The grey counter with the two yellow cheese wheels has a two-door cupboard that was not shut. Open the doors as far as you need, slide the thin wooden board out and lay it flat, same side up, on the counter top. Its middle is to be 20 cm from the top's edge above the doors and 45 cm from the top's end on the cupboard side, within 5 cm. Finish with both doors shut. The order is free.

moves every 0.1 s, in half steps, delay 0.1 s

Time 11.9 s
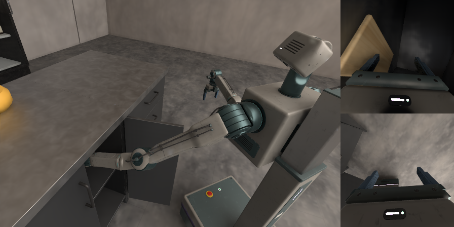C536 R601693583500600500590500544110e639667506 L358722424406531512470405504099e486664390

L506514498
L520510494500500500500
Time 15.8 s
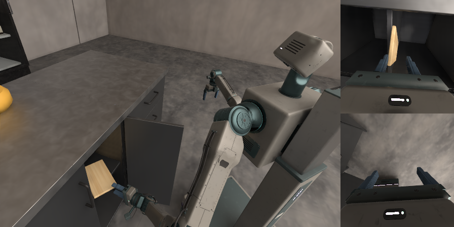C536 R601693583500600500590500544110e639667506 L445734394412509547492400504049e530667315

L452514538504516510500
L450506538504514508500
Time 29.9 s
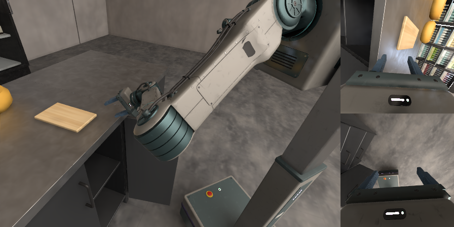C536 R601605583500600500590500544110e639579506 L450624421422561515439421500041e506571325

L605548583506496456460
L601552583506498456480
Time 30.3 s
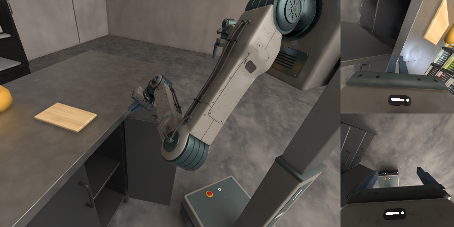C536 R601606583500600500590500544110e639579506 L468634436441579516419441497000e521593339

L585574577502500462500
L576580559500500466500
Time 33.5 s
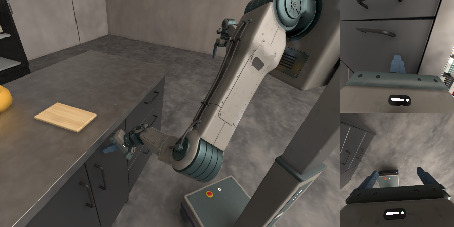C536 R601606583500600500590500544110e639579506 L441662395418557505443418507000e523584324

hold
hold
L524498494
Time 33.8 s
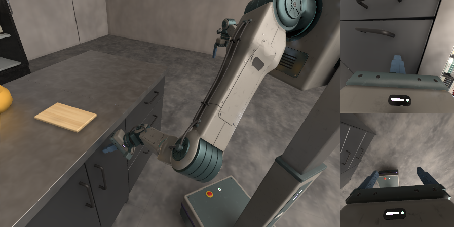C536 R601605583500600500590500544110e639579506 L441662395418557505443418507000e523584324

L550500484498500498540
L582502473498500496540
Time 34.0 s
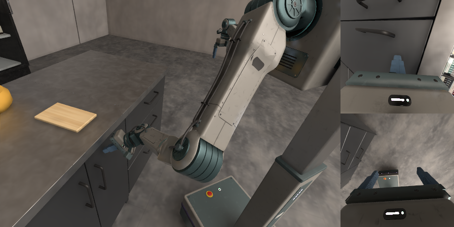C536 R601606583500600500590500544110e639579506 L443663394418557505443418507000e525584322

L602502465498500496540
L608502463498500496540
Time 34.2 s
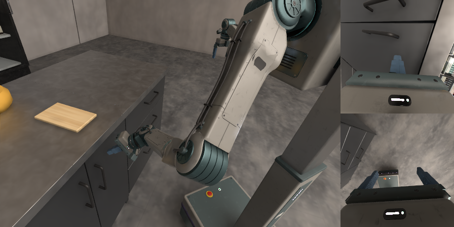C536 R601606583500600500590500544110e639579506 L450663392419559505442419507000e529583318

L598500465500500496540
L576500473500500496540
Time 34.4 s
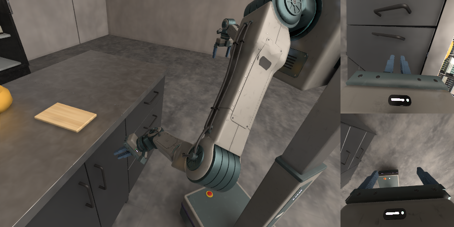C536 R601605583500600500590500544110e639579506 L460663388420560504441420508038e535582314

L554500482500500498524
L530500490
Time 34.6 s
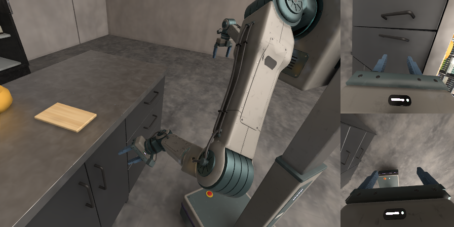C536 R601605583500600500590500544110e639579506 L467663386421561504440420508070e539581312

hold
hold
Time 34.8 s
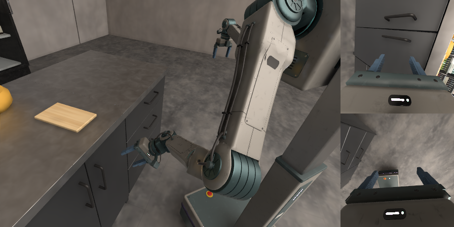C536 R601606583500600500590500544110e639579506 L469664385421561504440421508070e540581312

hold
hold
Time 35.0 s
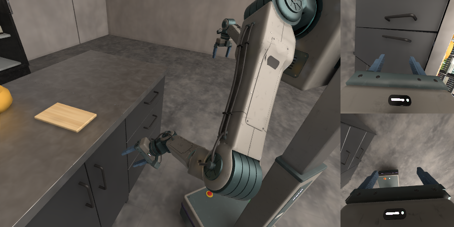C536 R601605583500600500590500544110e639579506 L469664385421561504440421508070e540581312

hold
hold
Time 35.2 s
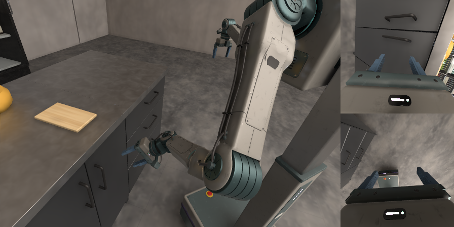C536 R601605583500600500590500544110e639579506 L469664385421561504440421508070e540581312

hold
hold
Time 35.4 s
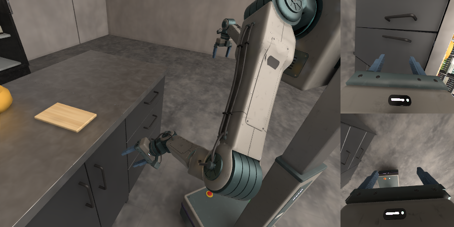C536 R601605583500600500590500544110e639579506 L469664385421561504440421508070e540581312

hold
hold
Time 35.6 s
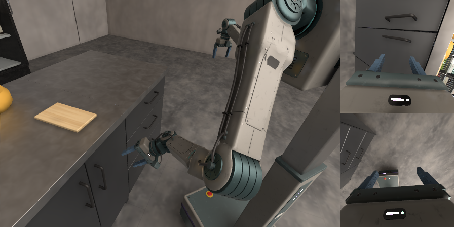C536 R601605583500600500590500544110e639579506 L469664385421561504440421508070e540581312

done
